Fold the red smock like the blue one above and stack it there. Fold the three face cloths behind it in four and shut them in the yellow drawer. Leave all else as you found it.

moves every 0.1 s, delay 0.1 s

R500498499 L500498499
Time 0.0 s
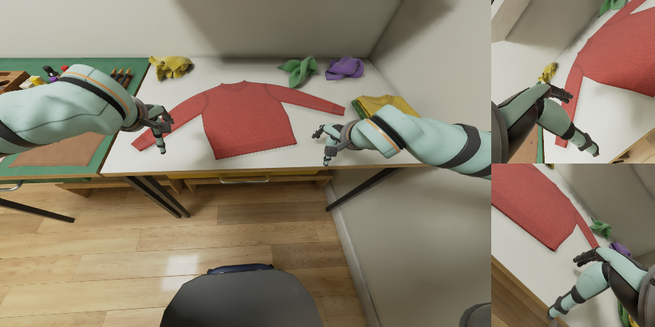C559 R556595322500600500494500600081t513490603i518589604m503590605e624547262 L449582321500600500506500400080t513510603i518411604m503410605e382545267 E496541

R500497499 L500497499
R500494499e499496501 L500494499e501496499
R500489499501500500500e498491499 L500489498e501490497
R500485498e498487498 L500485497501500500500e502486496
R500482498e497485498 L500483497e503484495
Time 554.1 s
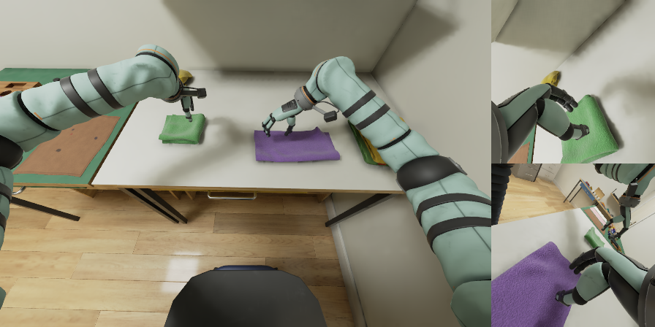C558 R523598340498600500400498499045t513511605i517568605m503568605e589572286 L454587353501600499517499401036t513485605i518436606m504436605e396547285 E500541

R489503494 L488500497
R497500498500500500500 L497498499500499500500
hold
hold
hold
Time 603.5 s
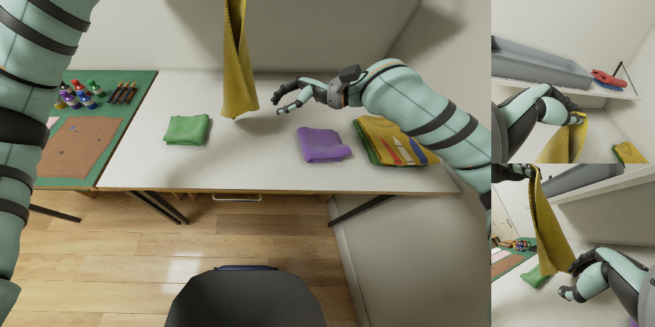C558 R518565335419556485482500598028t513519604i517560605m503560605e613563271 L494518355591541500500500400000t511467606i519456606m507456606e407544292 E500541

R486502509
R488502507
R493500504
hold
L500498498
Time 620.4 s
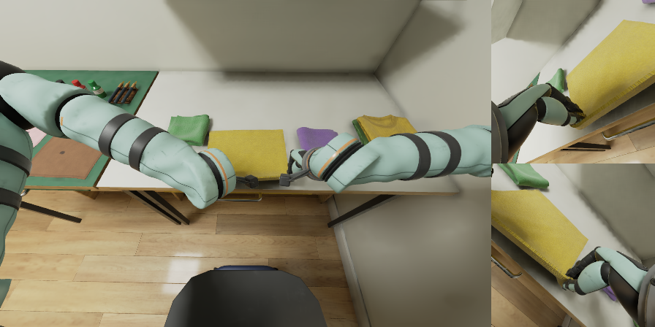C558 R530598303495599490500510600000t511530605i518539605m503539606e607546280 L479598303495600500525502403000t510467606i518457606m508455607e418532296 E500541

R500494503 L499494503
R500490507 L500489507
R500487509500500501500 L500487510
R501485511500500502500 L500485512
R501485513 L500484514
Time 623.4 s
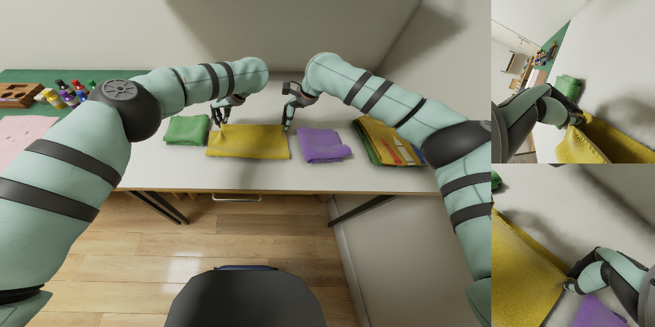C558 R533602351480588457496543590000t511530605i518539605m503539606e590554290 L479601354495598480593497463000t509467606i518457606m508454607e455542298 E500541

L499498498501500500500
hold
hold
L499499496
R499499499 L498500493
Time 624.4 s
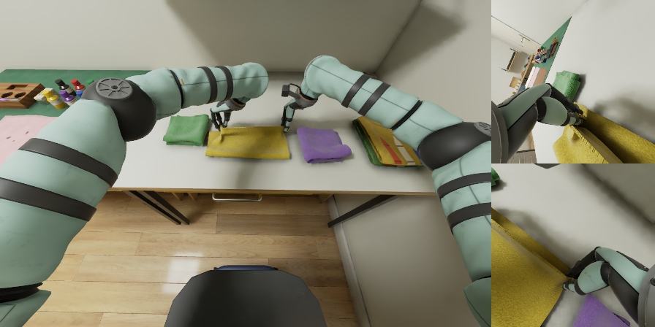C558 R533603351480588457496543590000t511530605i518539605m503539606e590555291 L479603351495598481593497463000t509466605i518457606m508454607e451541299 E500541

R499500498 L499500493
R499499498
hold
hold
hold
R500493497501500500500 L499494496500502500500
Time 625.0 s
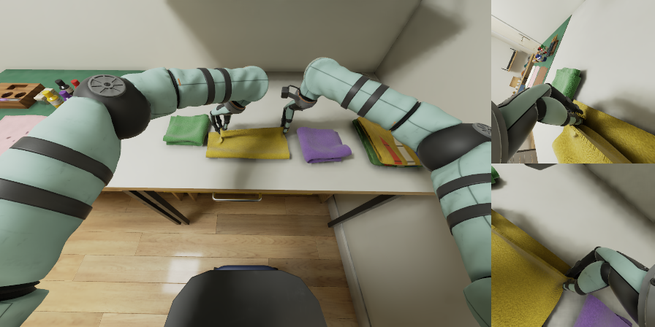C558 R533604351480588457496543590000t511530605i518539605m503539606e590555290 L479603349495598480593497463000t509466605i518457606m508454607e450540299 E500541

R499488495503500499500 L499489493501505499500
R499485493504500499500 L499486491502508499500
R499484491505500500500 L499485491502510498500
R499484490505501500500 L499485490502511498500
R499484489505501500500 L499486488501511499500
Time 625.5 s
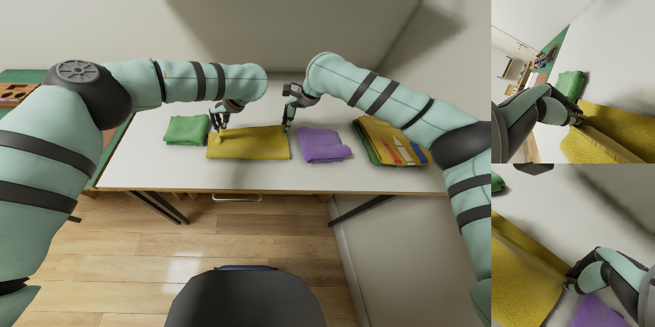C558 R532599349481591463496537593000t511530605i518539605m503539606e593553289 L479598346495598483588497453000t509466606i518457606m508454607e443535299 E500541

R499485487504500499500 L499487487501509499500
R499486485503500498500 L499487486501509498500e485496499
R499487484503500498500 L499488484501509498500e485497499
R499487484503499498500 L499489483501508499500e487496498
R499488484503500498500 L500490483501508499500
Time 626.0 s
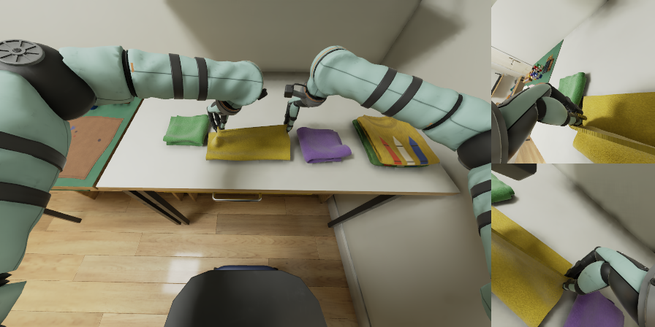C558 R532592342483594471498530595000t511530605i518539605m503539606e599548286 L479592339495599488577496437000t509467606i518457606m508454607e434529298 E500541

R499488483503500499500 L500491483501509499500
R499490482502500499500e506499496 L499493483501509499500
R500491482502500498500 L499494483501508499500
R499492482503500498500 L499495482502508500500
R499493481503500498500 L499496481502508500500
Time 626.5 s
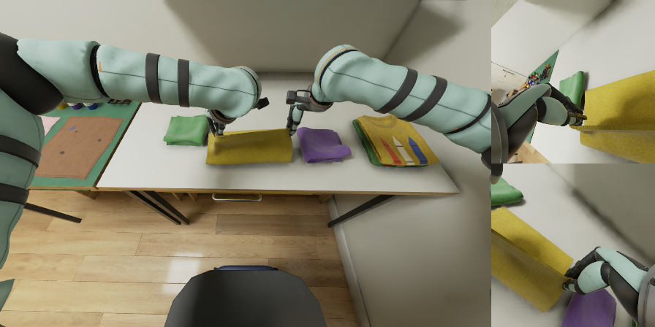C558 R532587333486596476499524597000t511530605i518539605m503539606e603545283 L479589331495600491566497425000t509467606i518457606m508454607e427526297 E500541

R500494481503500498500 L500497481502508500500
R500495481503500498500 L499498481502507500500
R499495482502500498500 L499499482502507499500
R499495483502499499500 L499499483502508499500
R500496485502499499500 L499498485502506500500
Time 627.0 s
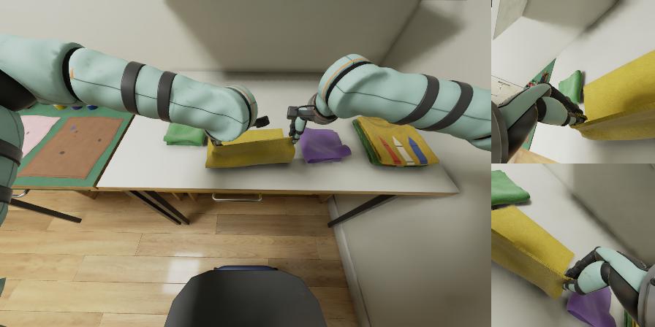C558 R531585324489598482500518598000t511530605i518539605m503539606e606542281 L479588321495600497554501416000t509467606i518457606m508454607e423524295 E500541

R500496488502500499500 L499498488502504500500
R500497493 L499499493
L499499497500501500500
Le498506501
hold
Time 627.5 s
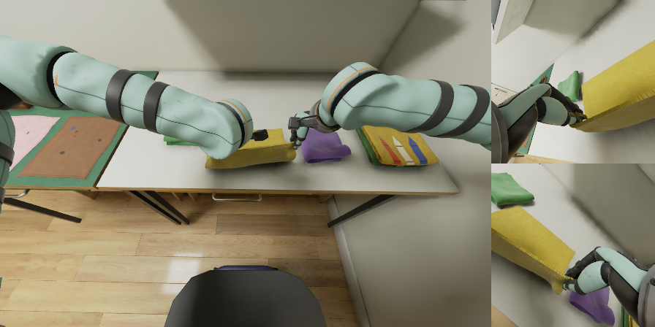C558 R531584319490598485499515599000t511530605i518539605m503539606e608540280 L479588316495600500548503412000t510467606i518457606m508454607e421523295 E500541

hold
R500499504499500500500 L499499504499498500500
R501501510498500501500 L498500510498495500500
R501502515497500501500 L498501513497492500500
R501503517496500501500 L498501515497491500500
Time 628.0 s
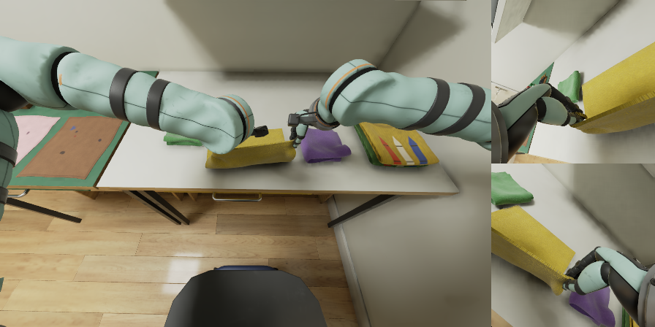C558 R532584321489598484499516599000t511530605i518539605m503539606e607541280 L479588319495600499551501414000t510467606i518457606m508454607e422524295 E500541

R502503518496500502500 L498501517497490501500
R502503518496500502500 L498501517497490501500
R501504519496500502500 L498501517497490500500
R501505519496500502500 L497502517497490500500
R501507518496500502500 L498504517498490501500e511512505
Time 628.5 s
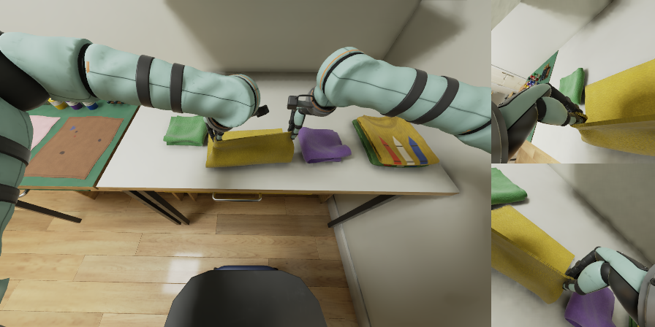C558 R532587331486596475499525597000t511530605i518539605m503539606e604544283 L479589327495599491566497425000t509467606i518457606m508454607e426524296 E500541

R501508518496500502500 L498506517499490501500e512512505
R500509518495500502500 L498507516499490501500e514510504
R501509517495500502500 L499506515499490501500
R501510515496500502500 L499507514499490501500
R500511515496500502500 L499509514499489501500
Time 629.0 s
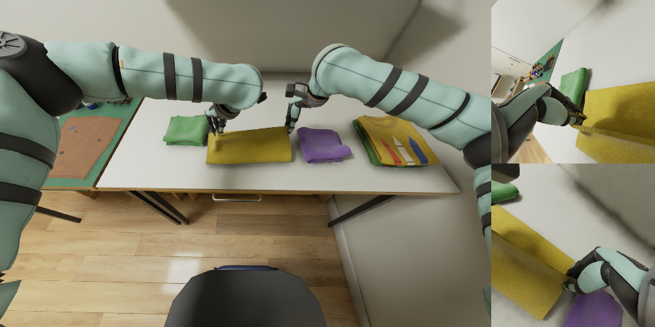C558 R532592341483592466498534594000t511530605i518539605m503539606e599548286 L479592337495599486579495439000t509467606i518458606m508454607e433528298 E500541

R500512515496500502500 L499511513499489501500
R500514513497499501500 L498512512499490502500
R500514511497499500500 L498511511498490502500
R500513510497500500500 L499510509499491501500
R500511508498500500500 L499510507499493501500
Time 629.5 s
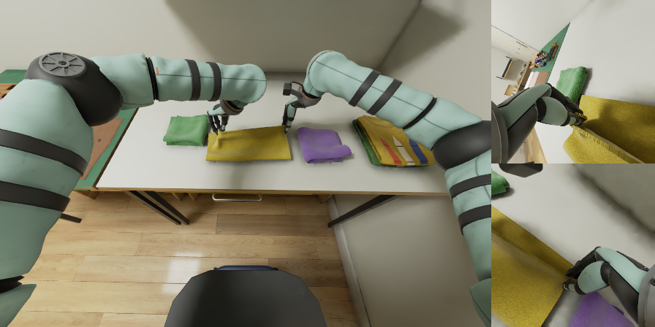C558 R532599348481589459496541591000t511530605i518539605m503539606e592553289 L478599344495598481590496456000t509467606i518458606m508454607e443534299 E500541

R500509505499500500500 L499508506499494501500
R500504503 L499504503
R500500500
L499498499501500500500
hold
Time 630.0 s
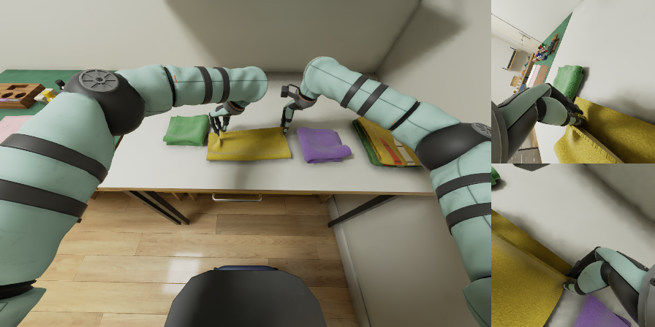C558 R532604351481588457496544590000t511530605i518539605m503539606e589555291 L478603347495598479593497464000t508467605i518458605m508454607e448538299 E500541

Rt505530486 Li497519490
Rt504520492i498492496m501498497 Lt506480492i498509496m496506496
Rt503501498i500510501m500513500 Lt504504499i500489501m496490499
Rt502486500i500523501m500520500 Lt504521499i500478501m496478499
Rt502483500i501522501m500523500 Lt506524499i501474499m498479498
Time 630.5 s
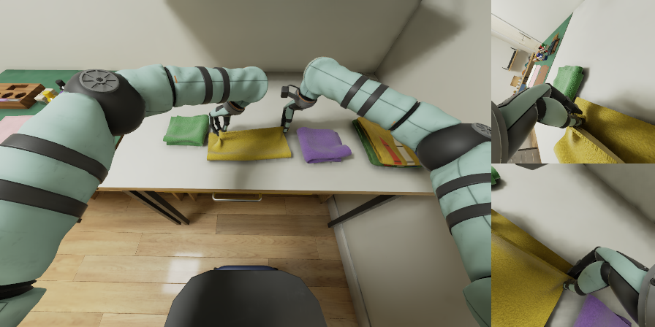C558 R532604351481588457496543590001t511531604i517544605m503546605e589556291 L479603347495598480593497464002t509467605i517454606m504450606e448538299 E500541

R499498499t501483500i501519499 Lt503522499m499485499
Rt500492499i500508499m500507499 Lt501510499i500491499
Rt500498500i500502500 Lt500503500
hold
Ri500499500
hold
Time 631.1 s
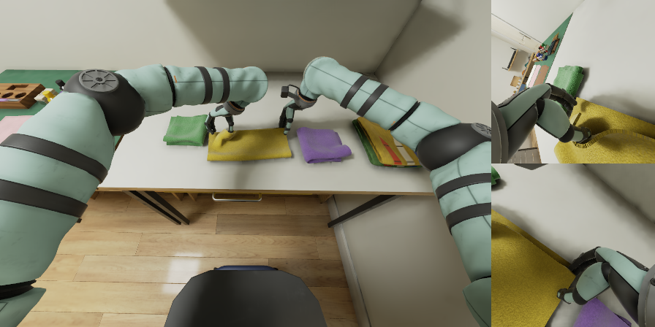C558 R532604351481588457496543590037t512514605i518564606m503564605e589555291 L478603347495598480593497464046t513490604i518431605m503431605e448538299 E500541

Rm500500501
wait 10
R501496501 L497495500
R502493504 L495492502
R503491505 L494491504
R504491504 L493490504
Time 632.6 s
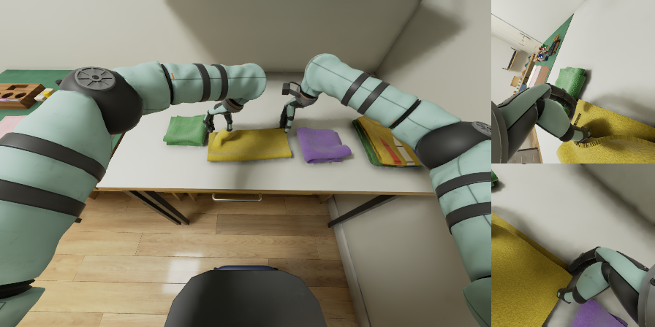C558 R533602353481588457496543590036t513515605i518564605m503564606e589555291 L477601348495598480593497464046t513490605i518431605m503431605e448537299 E500541

R505490503503499499500 L492489504501503499500
R505487501507498498500 L492489504502506499500
R504486499508497497500 L492488503502509498500
R504486498507497498500 L492488502502511497500
R505486499507498498500 L492489502503512496500
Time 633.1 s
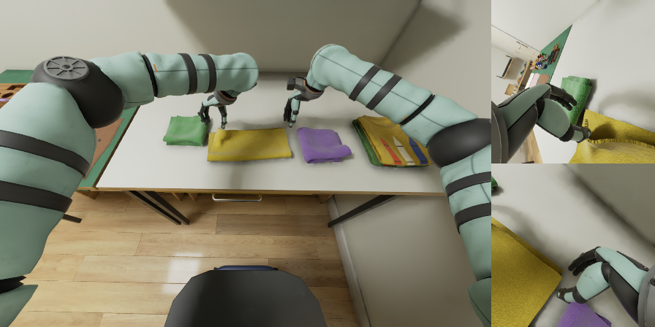C558 R536597355485592465494535594036t513515605i518564605m503564606e591552290 L473596351496598483589496454046t513490605i518431605m503431605e442534299 E500541

R505487499508498498500 L492489503503513496500
R505487499508497498500 L492489502503513496500
R505488498507497498500 L493489502503512497500e479504498
R504490498506498498500 L494490502503510497500
R503492499504499499500 L495492501502507498500
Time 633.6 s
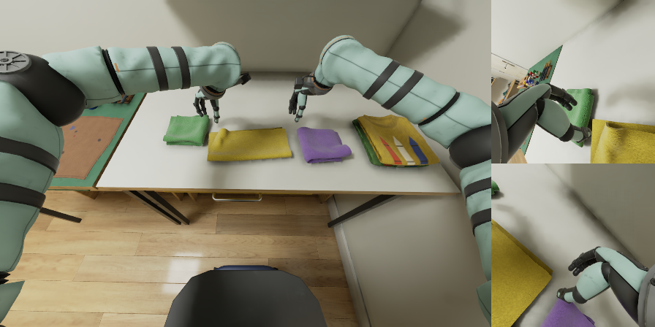C558 R539590355490597478490521597036t513515605i518564605m503564606e597550287 L470590353499599489575494434046t513490605i518431605m503431605e429533298 E500541

R502494499 L497494500
hold
R500498499
hold
R498498499500499500500t500498500i500503501m500502500 L498498498
R493498497501496500500t500496500i500504501m500504500 L495498497500502499500
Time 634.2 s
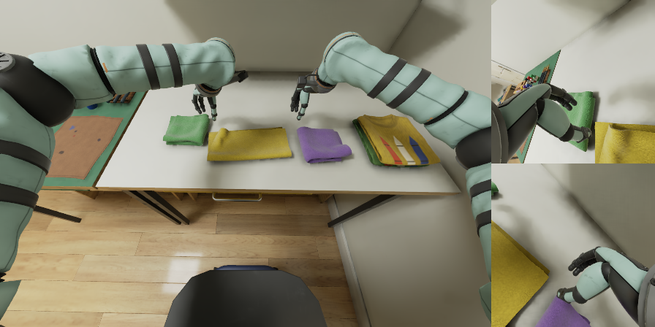C558 R540589355490597480490519598036t513515605i518564605m503564606e598549286 L469589354500600490572493431046t513490605i518431605m503431605e425533297 E500541

R487498495502493500500i500504500 L491497496500504499500
R483498493503489501500 L487496495501505500500
R480498492504485501500 L485496495501507500500
R479499492504484501500 L484495494501507499500
R478499493504484502500 L483495494501507499500
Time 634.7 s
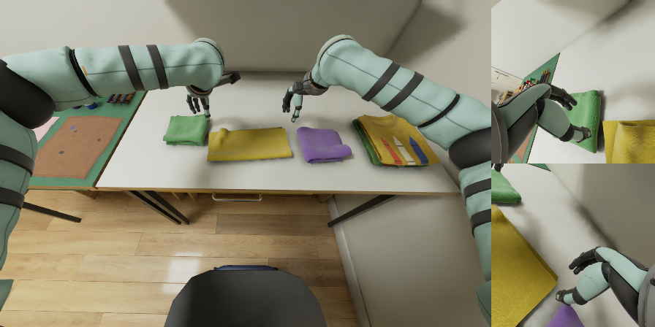C558 R533589353493598483473515595044t512511605i518568605m503568606e597551287 L464588352500600491566494425046t513490605i518431605m503431605e418532295 E500541

R477498492504484502500 L483495494501507499500
R477499492504484501500 L483495494501507499500
R477499492504484501500 L483495495501508500500
R478498492504484502500 L483495495500508500500
R478498492504484502500 L484495494500507499500
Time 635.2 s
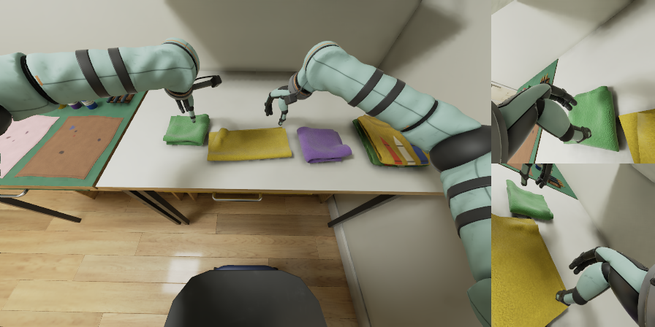C558 R521589349495599488445507583044t512511605i518568605m503568606e593555289 L455586350500600494554495416046t513490605i518431605m503431605e405533290 E500541

R478499492504484501500 L484495494501507499500
R477499491504484501500 L484496494501507500500
R477500491503484502500 L485496493501507500500
R478502492503484501500 L486497493501508499500
R478503491502484500500 L487497494501508499500
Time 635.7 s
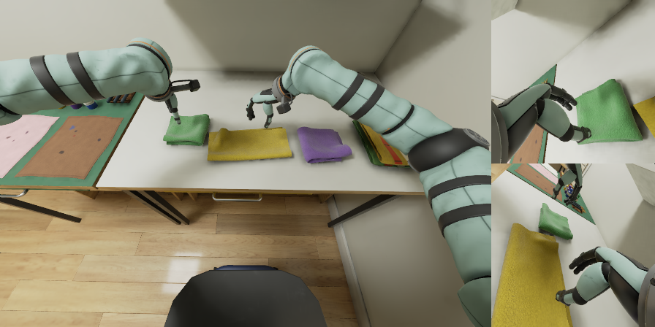C558 R508589345495600494422500562044t512511605i518568605m503568606e587559291 L446584347500600495542496409046t513490605i518432605m503431605e394533283 E500541

R478505491502484500500 L487497494501507500500
R478506491502483500500 L487497493501507500500
R478507491502483500500 L488498493501507500500
R478507491502484499500 L488498493500507500500
R478507491501484499500 L487497493501508500500
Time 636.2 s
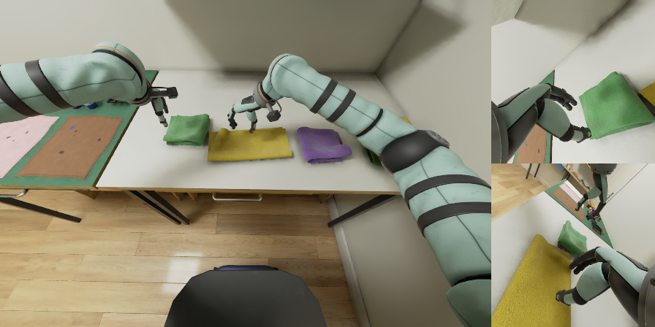C558 R496593341497600497406498534044t512511605i518568605m503568606e577563294 L438584344500600498528498404046t513490605i518431605m503431605e386534275 E500541

R478506491501484499500 L487497493501508500500
R479506491502484500500 L488498494501507500500
R481506491502484500500 L490498494501507500500
R484505492502487500500 L491497494500506500500
R487503494501491500500 L493497495500504500500
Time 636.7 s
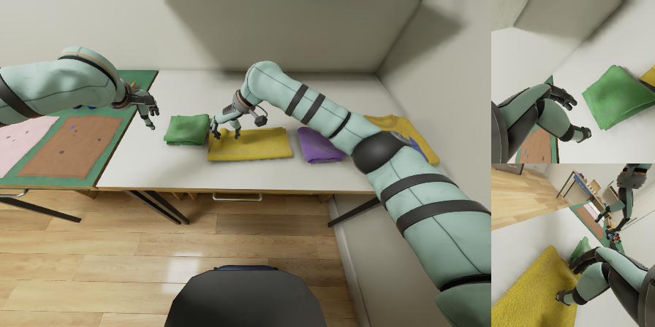C558 R484598337499600499400499503044t512511605i518568605m503568606e565565296 L431583341500600499513499401046t513490605i518432605m503431605e379534267 E500541

R493501496 L497498497
R499499498501499500500
hold
R501498499500500500500
hold
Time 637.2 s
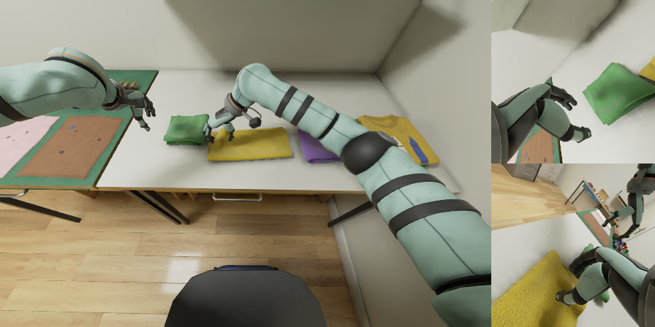C558 R480599336500600500400500494044t512511605i518568605m503568606e561566296 L429583340500600499510499400046t513490605i518431605m503431605e378533265 E500541

hold
hold
hold
R502498499 L502498499
R503498499 L503498500
hold
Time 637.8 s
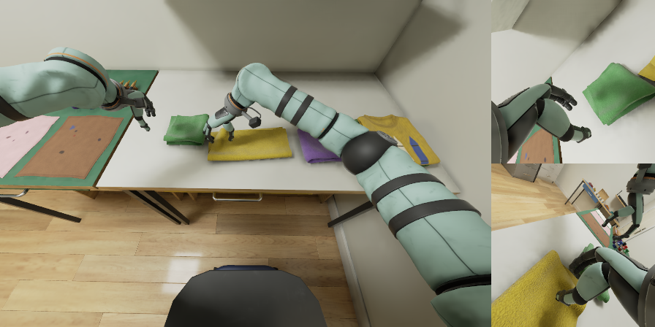C558 R480599336500600500400500494044t512511605i518568605m503568606e560565296 L429583340500600499510499400046t513490605i518432605m503431605e378533265 E500541

hold
hold
R501502499
R501505499
R502507498
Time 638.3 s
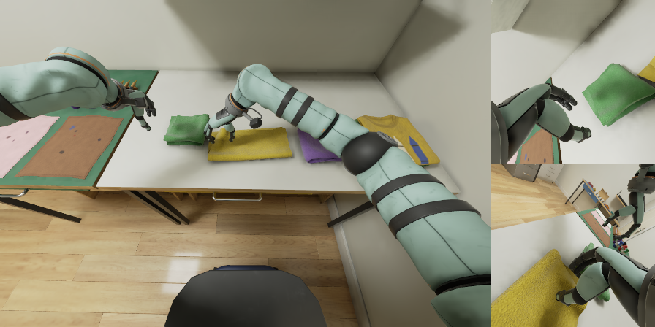C558 R480600336500600500400500494044t512511605i518568605m503568606e561566296 L430583340500600499510499400046t513490605i518431605m503431605e378533265 E500541

R502508498
R502508499
R502508499
R502507499
R502505499
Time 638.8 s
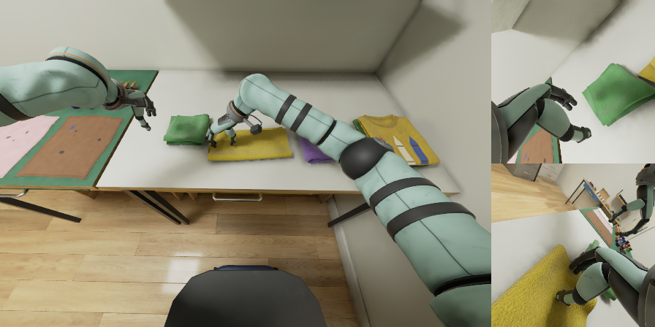C558 R481605336500600500400500494044t512511605i518568605m503568606e561569295 L430583340500600499510499400046t513490605i518432605m503431605e378533265 E500541

R501502498
hold
R501500499
hold
Rt501499500
R502501499m500501499
hold
R501501499
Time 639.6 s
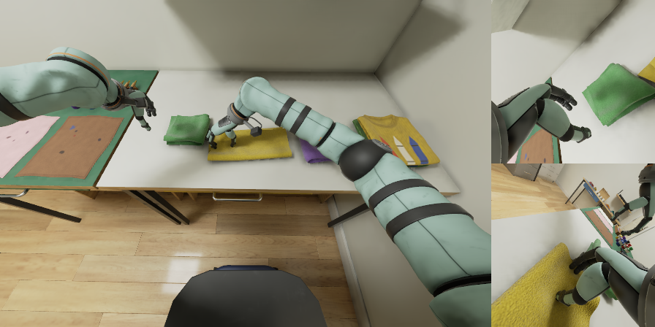C558 R481607336499600500400499494045t512511605i518568605m503568605e561570295 L430583341500600499510499400046t513490605i518431605m503431605e378533265 E500541

R501502499i500499500
hold
Rm500501501
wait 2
Rt501505500i500495500m500496501
hold
Rt500505500i500495500m500495500
Rt500505500i500495500m500495500
Ri500495500m500495500
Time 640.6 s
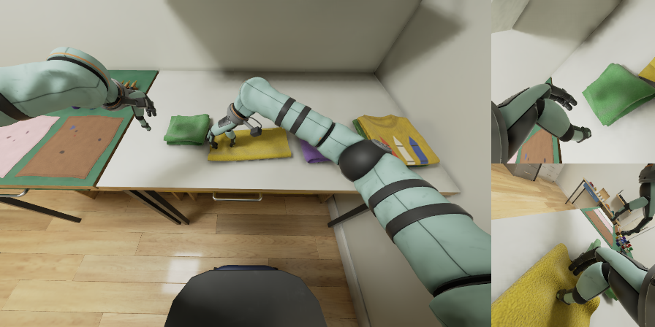C558 R481607336499600500400499494037t512513605i518564605m503564605e561570295 L430583341500600499510499400046t513490605i518432605m503431605e378533265 E500541

Rt500505500i500495500m500495500
Ri500495500m500495500
Rt500505500i500495500m500495500
Rt500505500i500495500m500495500
Rt500506500i500495500m500495500
